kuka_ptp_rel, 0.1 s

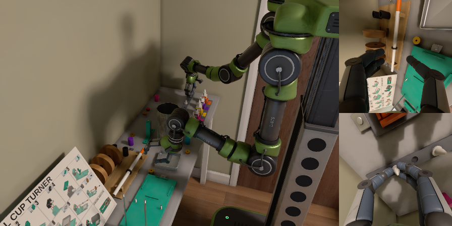R joints 34 31 55 -34 -79 -100, 530 -581 829, 3 10 -99, 34 93 11, 7, tips 0 -13 146, 12 11 147, -12 12 147. L joints -3 -8 119 0 -106 3, 507 201 929, 71 0 -71, -71 0 -71, 47, tips 0 33 145, 12 -31 147, -12 -31 147. Torso joints 684. Base. Camera 157 1104 1751, 25 -81 -53, -95 -30 2

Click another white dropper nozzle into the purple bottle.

R: PTP_REL {A1 0.00, A2 0.03, A3 -0.06, A4 0.00, A5 0.02, A6 0.01}
R: GRIP(0.0)
L: GRIP(47.4)
